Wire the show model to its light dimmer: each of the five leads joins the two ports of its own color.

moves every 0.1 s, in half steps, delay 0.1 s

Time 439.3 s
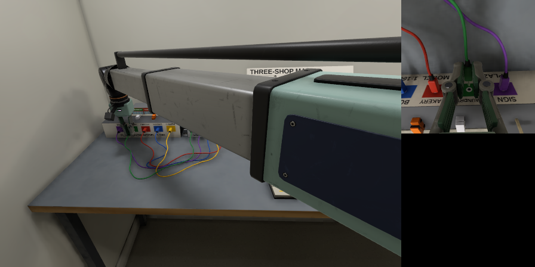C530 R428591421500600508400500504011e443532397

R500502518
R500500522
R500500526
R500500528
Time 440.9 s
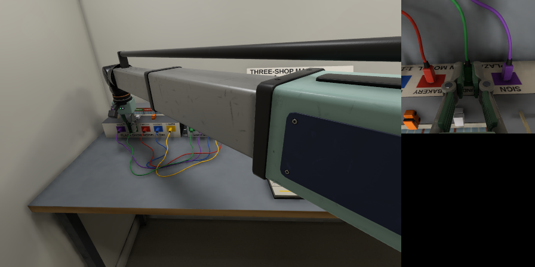C530 R428591427500600508400500504014e443532402

hold
R498496500
R498478492
R498454478500502500540
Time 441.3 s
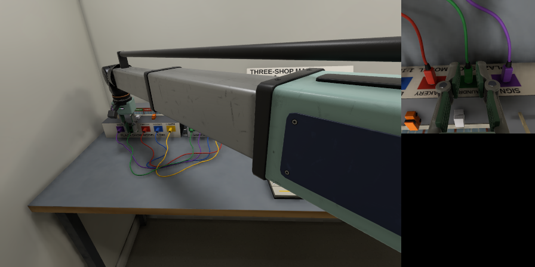C530 R428591426500600508400500504022e443532402

R498430452500502500540
R497416428500500500540
R497416406500500500539
R497420394
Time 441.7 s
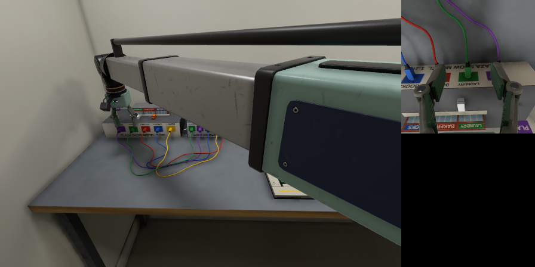C530 R427579418500600508400500505062e443523395

R497430392
R495436398
R497450416
R498460434
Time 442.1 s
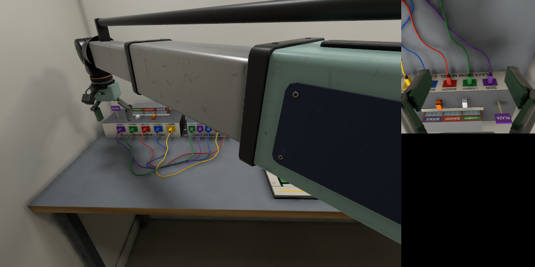C530 R427567400500600508400500505096e444512379

R500476460
hold
hold
hold
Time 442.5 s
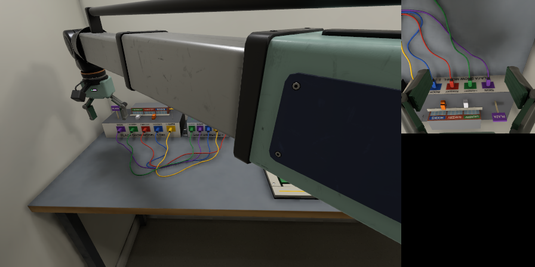C530 R427563394500600508400500505096e444508371

hold
hold
hold
hold
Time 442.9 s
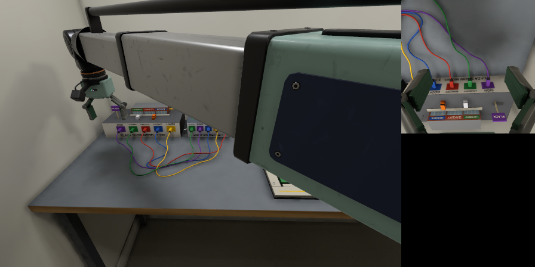C530 R427563394500600508400500505096e444508371

hold
hold
hold
hold
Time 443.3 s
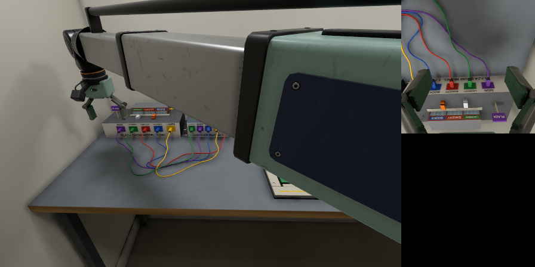C530 R427563394500600508400500505096e444508371

done
